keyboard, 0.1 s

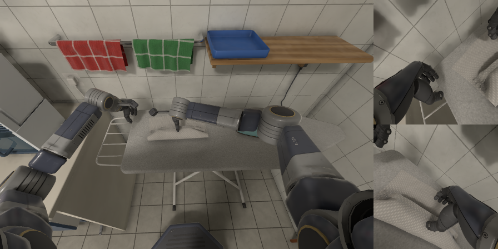R -46 569 484, 0 100 0, -7 0 100, 65, tips 15 7 124, 21 86 125, 4 86 126, -12 87 122, -27 89 109. L -269 543 501, 0 100 0, -11 0 -99, 36, tips 15 -21 124, 21 -72 125, 4 -73 125, -12 -73 122, -27 -75 109. Base. Camera 1495, 0 77 64, 100 0 0

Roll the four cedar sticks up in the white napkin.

R> a1 r1 w2 x1
